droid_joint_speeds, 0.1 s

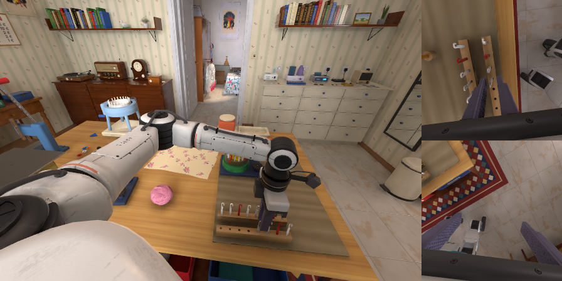R joints 129 46 -101 93 -62 107 -132, 432 -250 384, 0 0 -100, 0 -100 0, 128. L joints 83 40 -90 100 84 -86 11, 462 172 91, 0 0 -100, -77 -64 0, 22. Torso joints 381. Base. Head 46 32. Camera 133 64 572, 59 61 -52, 72 -70 0

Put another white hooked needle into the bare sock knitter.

[0.00, 0.00, 0.00, 0.00, 0.00, 0.00, 0.00, 0.00, -0.15, -0.03, -0.06, -0.07, -0.14, 0.14, -0.02, 0.83, 0.000, 0.000, 0.000, 0.00, 0.00, 0.00]
